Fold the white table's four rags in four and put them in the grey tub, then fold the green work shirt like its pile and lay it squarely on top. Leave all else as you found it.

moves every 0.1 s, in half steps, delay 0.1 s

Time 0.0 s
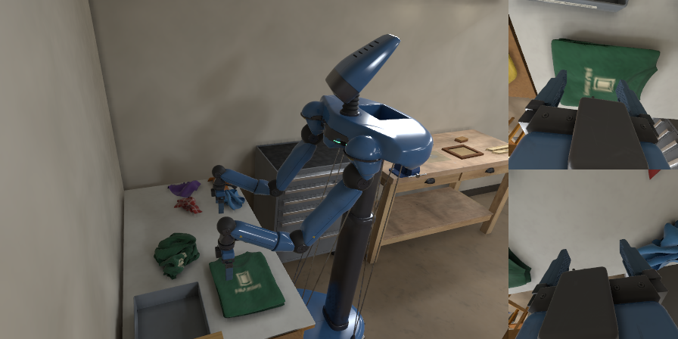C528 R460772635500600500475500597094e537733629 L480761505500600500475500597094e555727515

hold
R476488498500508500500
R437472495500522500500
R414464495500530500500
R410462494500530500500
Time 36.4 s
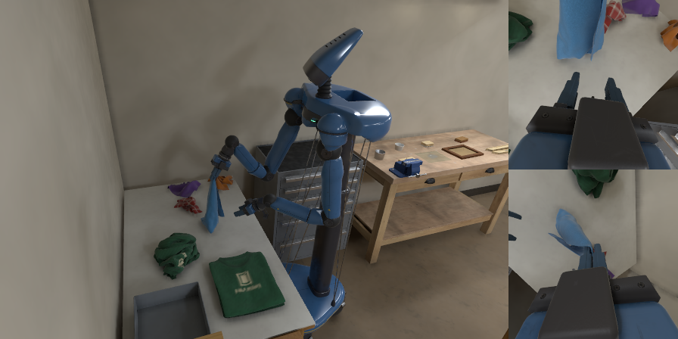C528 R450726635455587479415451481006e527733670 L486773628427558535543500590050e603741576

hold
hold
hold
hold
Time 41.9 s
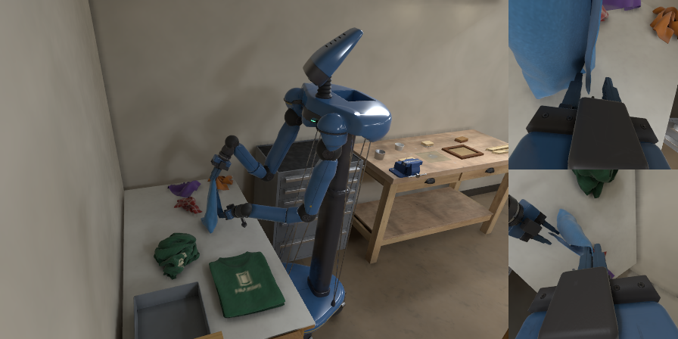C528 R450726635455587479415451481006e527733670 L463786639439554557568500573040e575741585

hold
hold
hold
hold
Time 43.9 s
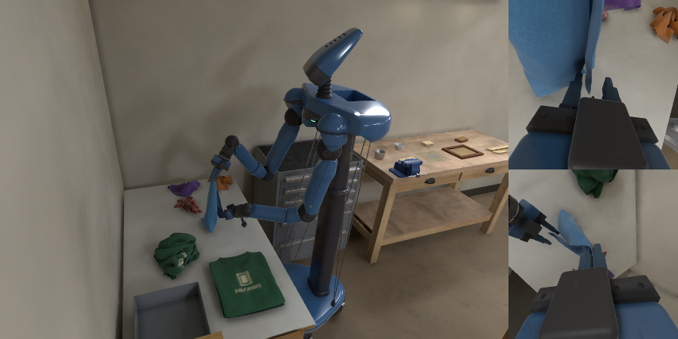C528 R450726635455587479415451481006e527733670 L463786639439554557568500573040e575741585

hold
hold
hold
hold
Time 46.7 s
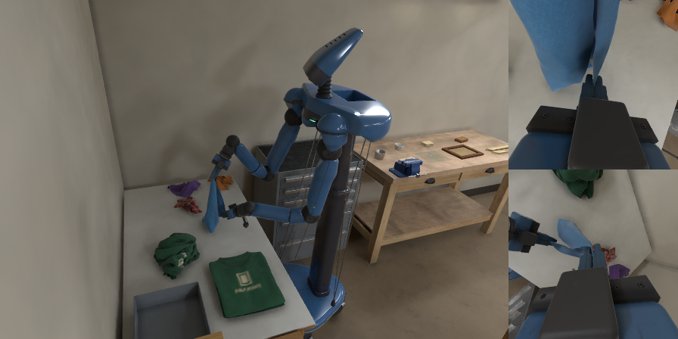C528 R450725637452585478412454512006e528734671 L466783632438559552569511571005e580742584

R499498507481530495500 L509484473487502503500
R502498507483530496500 L509484473487502503500
R502498507483528496500 L507482475487502503500
R501498506480528496500 L507482475487502503500
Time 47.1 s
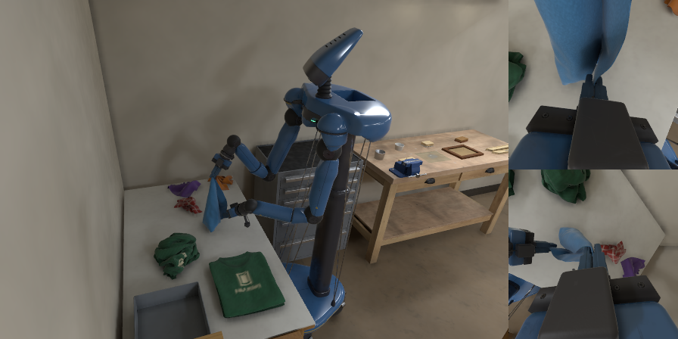C528 R450725638450583477417460539006e530735673 L468779626437562546570519569005e583742583

R499498507480530496500 L507482475487500503500
R501500508481530495500 L506480477487500503500
R501500508481530495500 L506480477486502504500
R501498508481528495500 L507480475486502501500
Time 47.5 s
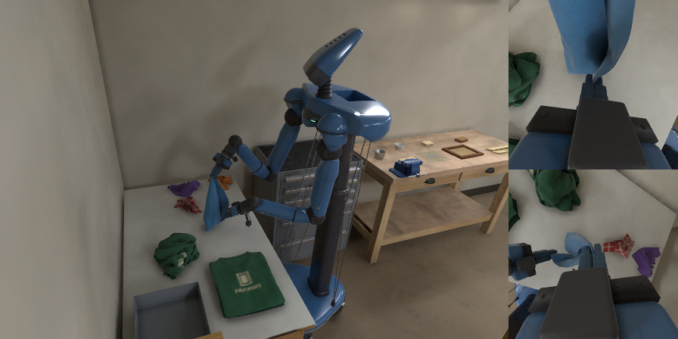C528 R450725640447582476427471562006e531736674 L469775621436565541570527567005e585742582

R502498507481528495500 L506478474486502501500
R501500506479528494500 L505476475486502501500
R502500507479528494500 L504476473486502501500
R504500508479528494500 L504474473486502501500
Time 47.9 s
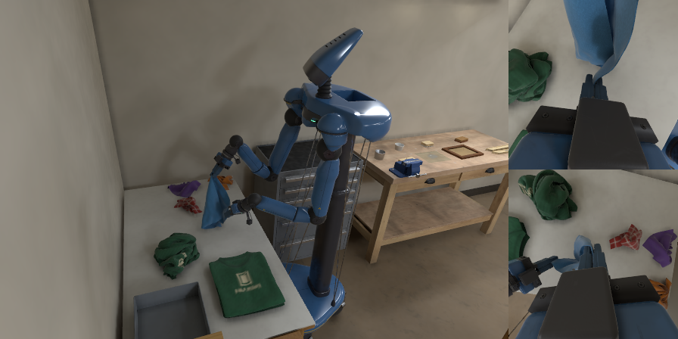C528 R450725641445580476442484580006e533737675 L471770615436568535570535562005e587742582

R501500508479528494500 L503472474486502501500
R501498508479528494500 L503472474486502501500
R502498510479528494500 L503470474484504500500
R504500508479528494500 L503470474484504500500
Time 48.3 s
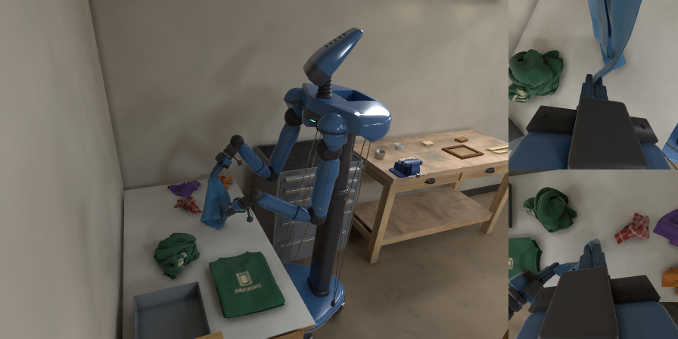C528 R451725643444579475460501592006e534737676 L472764609436571528571542557005e586742582

R502500507479526494500 L502470476486502501500
R502498507479526494500 L503470477487502500500
R504498508479528494500 L503470477487502500500
R504500508479528494500 L502470478486502501500
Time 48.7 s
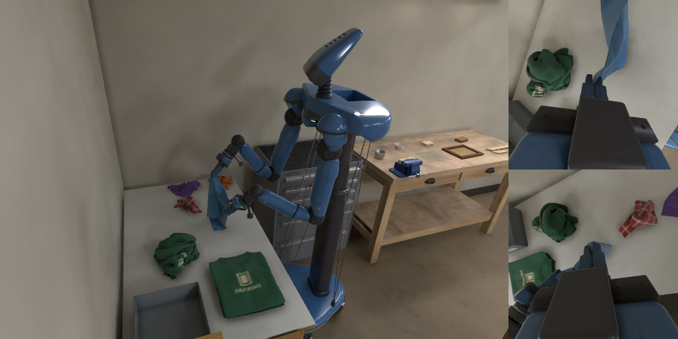C528 R451725645443578474480517597006e536738677 L472758604436574522572548550005e584742582

R504500508481528495500 L499470482484502500500
R504500508481528495500 L500470484484502500500
R502500507479528494500 L501472486486504501500
R502500507478528492500 L500474487489502501500
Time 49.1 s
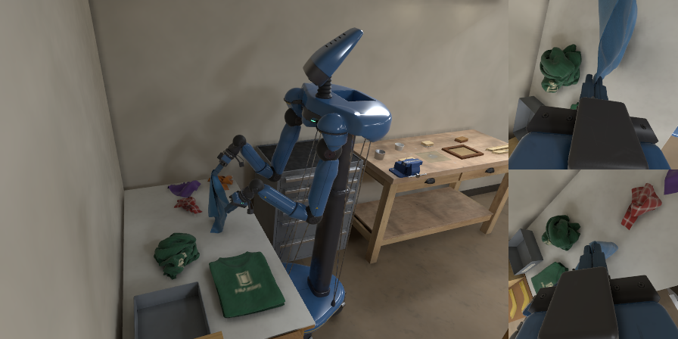C528 R452725647441577475502532595006e538739678 L472751599436575515573553543005e581742583

R505498507478526492500 L498472490490502502500
R505498507479526494500 L499472492490502502500
R503500505478526492500 L501474493493500502500
R503502505477526494500 L499472492493500502500
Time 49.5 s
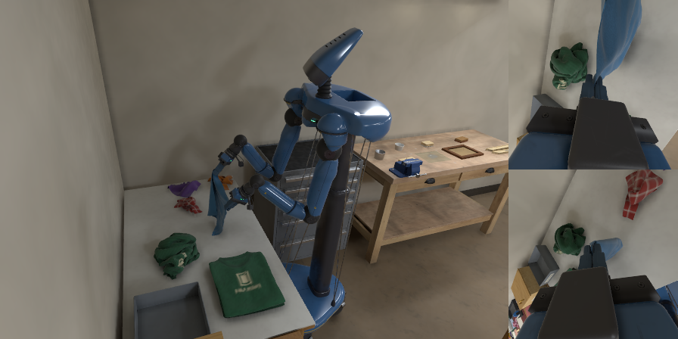C528 R453725648440576475524547585006e540739679 L472745597435575510573558537005e579742583

R505500507477526494500 L499472492493502502500
R505500507478526492500 L499474492493502502500
R505500507478526492500 L499474492490500502500
R503502505479526494500 L498474493490500502500
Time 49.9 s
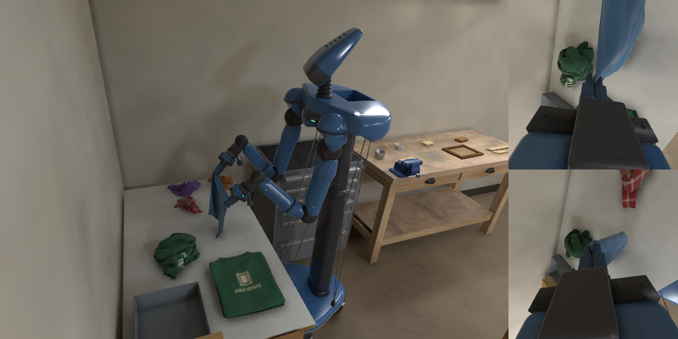C528 R453725650439575474542559569006e542740680 L472739595434575506572561534005e576741583

R505502504479526494500 L498474493493500502500
R506500505478526492500 L498474493493502502500
R506500505478528492500 L499474494492502501500
R505502504478526492500 L499474494490500502500
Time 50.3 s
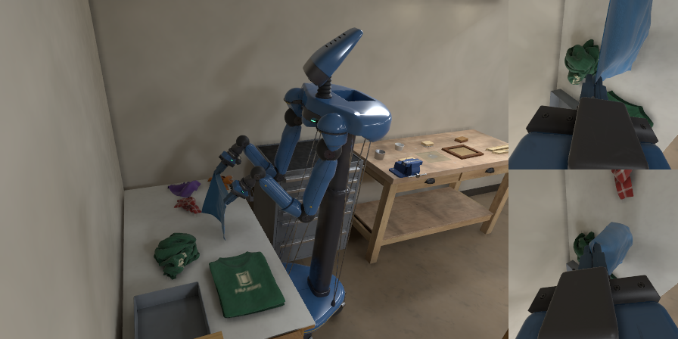C528 R455726651438574474558566548006e544740681 L472734593433574502571564529005e573741584

R505502504478526492500 L499474494492500504500
R505500507478526492500 L498474496493502502500
R506502505479524494500 L497476497493502502500
R503502503487516497500 L498486499
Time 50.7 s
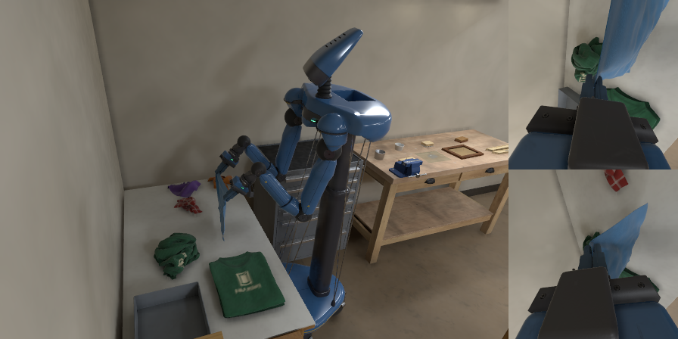C528 R456726652437573474569568523006e546741682 L471728592431573498570567525005e569740585

R502500501
hold
hold
hold
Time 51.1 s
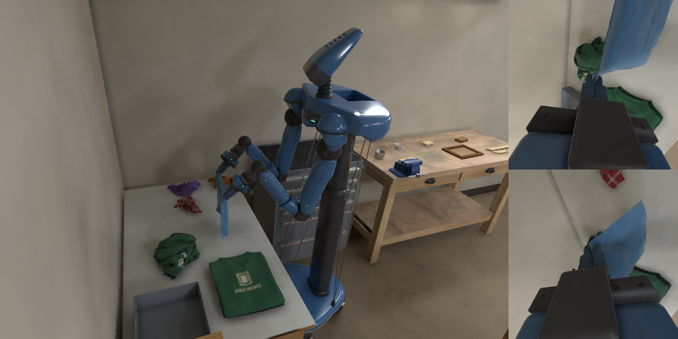C528 R456726652436573474572568514006e547741682 L471726592431572497570568523005e568740585

hold
L500498500
hold
hold
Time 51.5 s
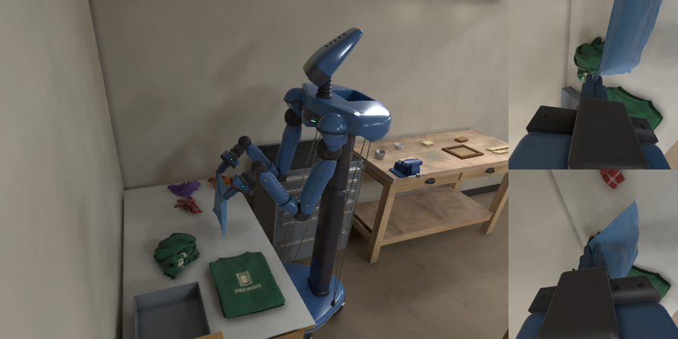C528 R456726652436573474572568515006e547741682 L471726592431572497570568523005e568740585

hold
hold
hold
L500500500
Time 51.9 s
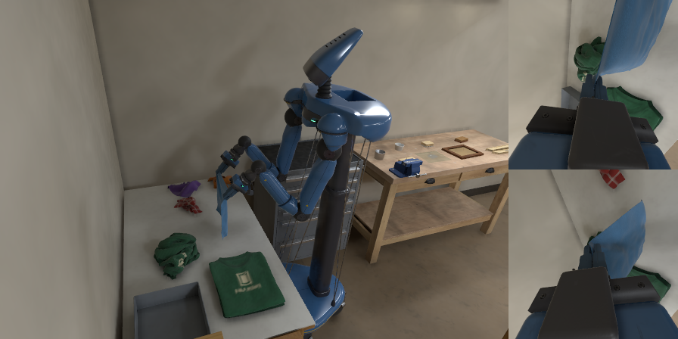C528 R456726652436573474572568515006e547741682 L471726592431572497570568523005e568740585

hold
hold
hold
hold
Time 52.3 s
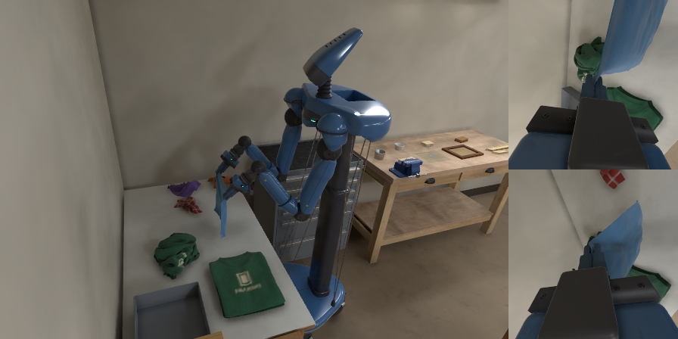C528 R456726652436572474572568515006e547741682 L471726592431572497570568523005e568740585

hold
hold
hold
hold
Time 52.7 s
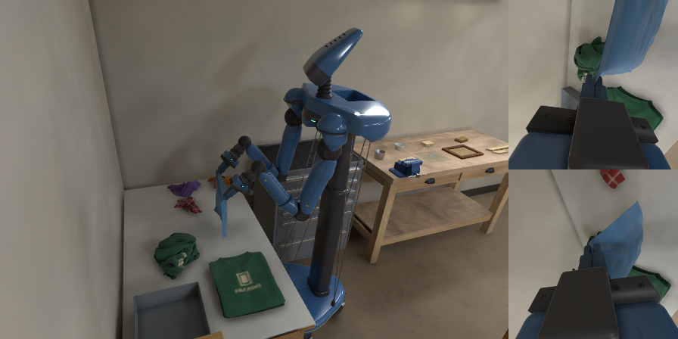C528 R456726652436573474572568515006e547741682 L471726592431572497570568523005e568740585

hold
hold
hold
hold
